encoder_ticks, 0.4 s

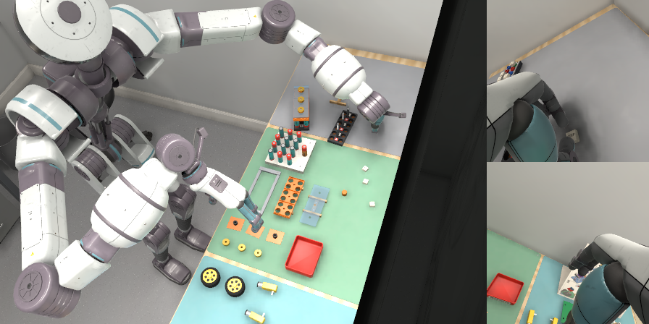R joints 101 48 -66 126 -120 97 -110, 628 -121 409, 0 0 -100, 100 0 0, 119, tips 21 -14 152, 30 130 154, 6 130 155. L joints 88 52 -93 66 60 -91 134, 727 603 15, 2 -4 -100, 41 -91 5, 7, tips 24 -39 133, 26 -78 135, 9 -54 93. Torso joints 514. Base. Camera 1128 -562 1558, -40 42 -82, 83 54 -14
3193,2592,1296,3478,684,3153,792,119,21,-14,152,30,130,154,6,130,155,3054,2639,987,2793,2736,1012,3568,7,24,-39,133,26,-78,135,9,-54,93,514,0,0,2048

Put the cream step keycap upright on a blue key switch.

3193,2592,1297,3478,685,3153,792,119,21,-14,152,30,130,154,6,130,155,3045,2631,990,2777,2734,1025,3564,7,24,-39,134,26,-78,135,9,-55,92,514,0,0,2048
